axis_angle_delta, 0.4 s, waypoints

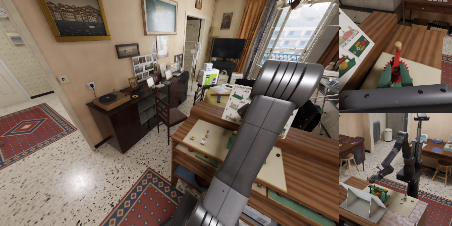R 630 -158 201, 34 -70 -63, -90 -44 0, 19. Base. Camera -95 50 687, 68 47 -57, 57 -82 0

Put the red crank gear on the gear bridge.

position: 0.3 2.7 -1.2; rotation: 0.42 0.15 -0.89 11.9; gripper: 1.3
base: 0.0 0.0 0.0
